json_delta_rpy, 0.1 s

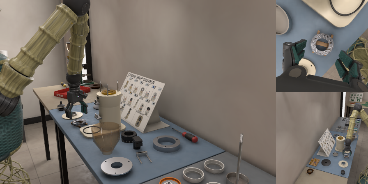R 495 -42 65, 1 1 -100, -99 -15 -1, 97. Base. Camera -122 -1368 594, 61 74 -27, 77 -64 -1

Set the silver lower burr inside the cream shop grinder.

{"arm": {"position": {"x": 0.6, "y": -0.2, "z": -1.5}}}
